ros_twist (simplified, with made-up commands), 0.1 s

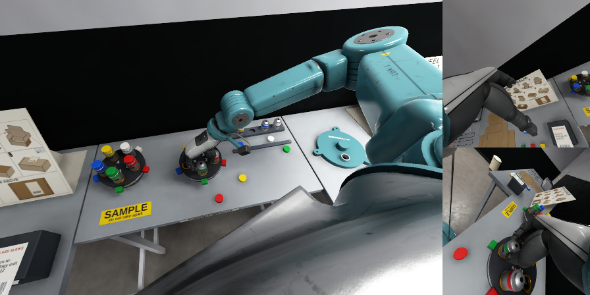R 374 -128 118, 0 0 -100, 34 94 0, 24, tips 14 26 124, 23 66 125, 6 65 125. L 446 351 528, 0 0 -100, -100 0 0, 96, tips 15 12 123, 21 -106 124, 4 -106 125. Base. Head -31 54. Camera 105 -38 589, 50 -31 -81, -52 -85 0

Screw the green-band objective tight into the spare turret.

right_twist: {linear: {x: 0.000, y: 0.000, z: 0.000}, angular: {x: 0.04, y: 0.07, z: -1.26}}
right_gripper: {position: 0.010}
right_thumb: {thumb_x: 0.000, thumb_y: 0.000, thumb_z: 0.000}
right_index: {index_x: 0.000, index_y: 0.000, index_z: 0.000}
right_middle: {middle_x: 0.000, middle_y: 0.000, middle_z: 0.000}
left_twist: {linear: {x: 0.000, y: 0.000, z: 0.000}, angular: {x: 0.00, y: 0.00, z: 0.00}}
left_gripper: {position: 0.096}
left_thumb: {thumb_x: 0.000, thumb_y: 0.000, thumb_z: 0.000}
left_index: {index_x: 0.000, index_y: 0.000, index_z: 0.000}
left_middle: {middle_x: 0.000, middle_y: 0.000, middle_z: 0.000}
cmd_vel: {linear: {x: 0.000, y: 0.000}, angular: {z: 0.00}}
head: {pan: 0.00, tilt: 0.00}
